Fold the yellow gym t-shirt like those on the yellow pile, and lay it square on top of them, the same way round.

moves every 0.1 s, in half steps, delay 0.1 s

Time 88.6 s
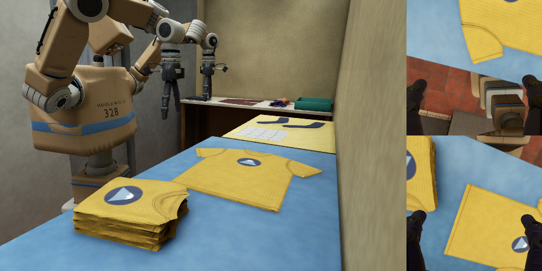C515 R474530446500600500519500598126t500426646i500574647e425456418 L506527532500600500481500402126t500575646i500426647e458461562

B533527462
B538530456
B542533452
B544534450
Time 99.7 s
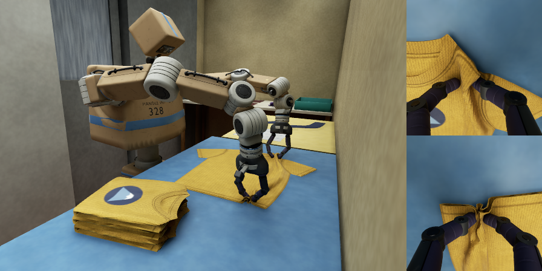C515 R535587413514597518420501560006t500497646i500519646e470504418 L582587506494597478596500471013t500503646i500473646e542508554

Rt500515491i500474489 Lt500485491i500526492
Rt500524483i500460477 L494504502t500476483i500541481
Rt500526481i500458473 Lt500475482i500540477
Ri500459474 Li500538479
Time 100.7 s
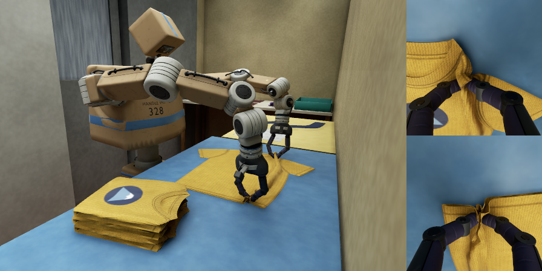C515 R534587413514597518420500560001t500499644i500516645e470504418 L582587506493597478596500471000t500497643i500481644e542508553

L494504502
hold
L496502501
hold
hold
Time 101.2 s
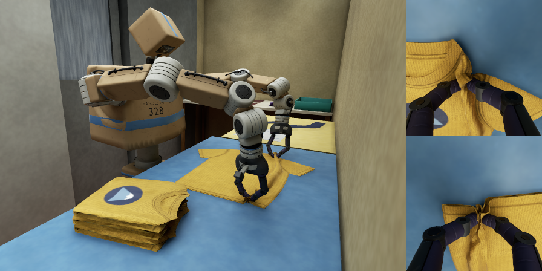C515 R534587413514597518420500560001t500499644i500516645e470504418 L582587506493597478596500471000t500497643i500481644e542508553

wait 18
R496500501 L496498501501502498500
R496492501498500499500 L496490501501502496500
R497482503494498495500 L496480501502502491500i500538478
R497470503492498494500 L496468501501502489500
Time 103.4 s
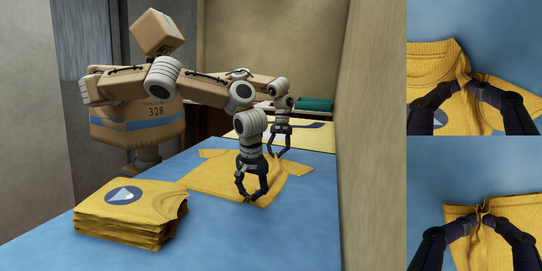C515 R535586413515598516420502560001t500499644i500516645e469503418 L582586505496598479595498470000t500497643i500481644e542506555

R496458501488496493500 L496458501500504487500
R498452501486496494500e494474500 L497452503502504485500
R498450501486496494500e494478502 L496452501504504484500
R498452501488496493500e495476504 L498450501504504484500
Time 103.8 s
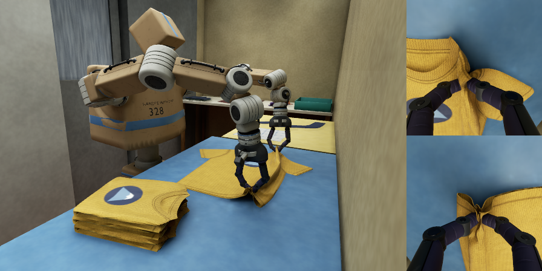C515 R535577413519598508419511557001t500499644i500516645e467496416 L583577505505598480594488467000t500497643i500481644e543500560

R498452499488496493500 L500450500502506485500
R498450499488496493500 L498450501502506485500
R498452501486496494500 L498452501502504485500
R500452500486496494500 L500450500504504484500e487464498
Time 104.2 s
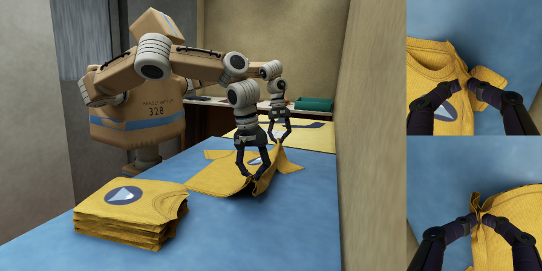C515 R536567412524597499418520553001t500499644i500516645e464489416 L583567505515597481591479464000t500498643i500481644e542493563

R501450502485494492500 L500450500504504484500e484462496
R500450500487494491500 L498450499504506484500
R499452498488496493500 L498452501502506485500
R500452500488496493500 L500452500502504485500
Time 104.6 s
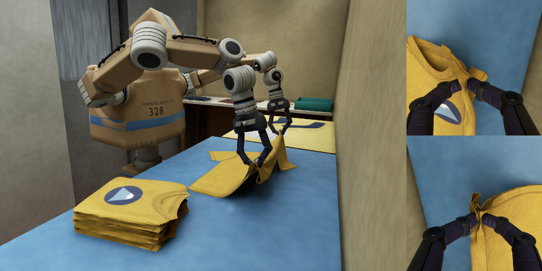C515 R537557411529595491417530548001t500499644i500516645e461483417 L584557505526595482586469460000t500498643i500481644e539486564

R500458500488496493500 L500458500502504487500
R498466501490498495500 L498464501503504489500e483472492
R498474499493498496500 L498472501502502491500
R498480501495498497500 L498480501
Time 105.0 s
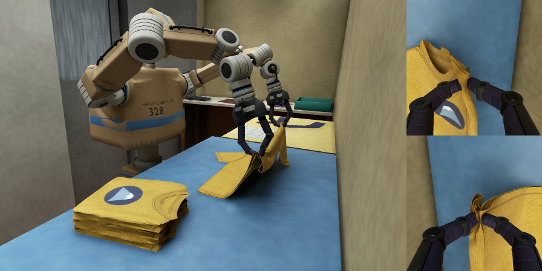C515 R537550411533593484418536543001t500499644i500516645e459478419 L585550504533593483583463458000t500498643i500481644e536480565

L498490501501502498500
hold
R496498501 L497498503500500500500
hold
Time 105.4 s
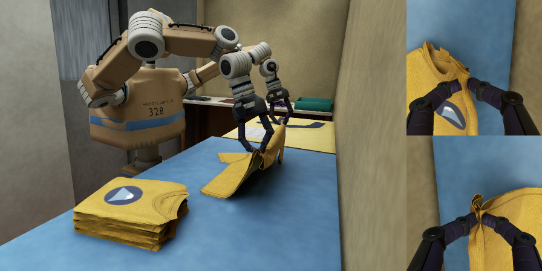C515 R537549411533593484418537543001t500499644i500516645e459478419 L585549504534593483582462457000t500498643i500481644e536480564

hold
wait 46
R496492501e506498505 L498492501e502500493
R496478501e507492502 L498478501e504494493
R496462501e508482500 L496462501e505482494
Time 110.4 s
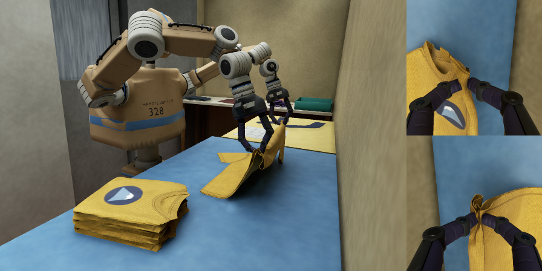C515 R537548411533593484417537543001t500499644i500516645e459476419 L585548504533593483582462457000t500498643i500481644e536479564

R496450501e509474502 L497450503499500498500e504472493
R496442501e508468506 L497442503e502466491
R496446501498500501500e509468508 L499444502e498468488
R498452501e508470506 L496452501e500470487
